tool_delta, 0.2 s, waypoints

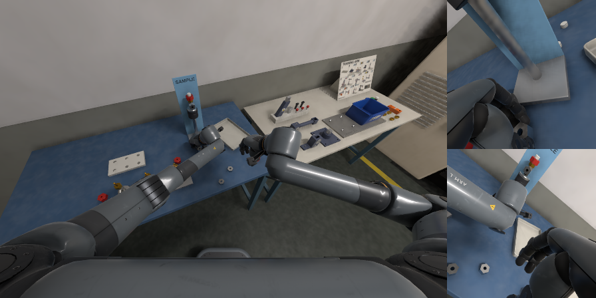R 99 483 337, -1 100 0, -37 0 93, 43, tips 17 17 123, 26 77 124, 6 76 124, -13 40 67. L -135 678 537, 1 100 0, 82 0 -57, 18, tips 17 -28 123, 25 -61 124, 6 -65 125, -13 -40 62. Base. Head 0 52. Camera 695, 0 79 62, 100 0 0

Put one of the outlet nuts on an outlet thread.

R500500500500500499501t500499500i500500500r500500500 L492509460500500514485t501491498i500504499m500506498r500499497 B499500500 E498500
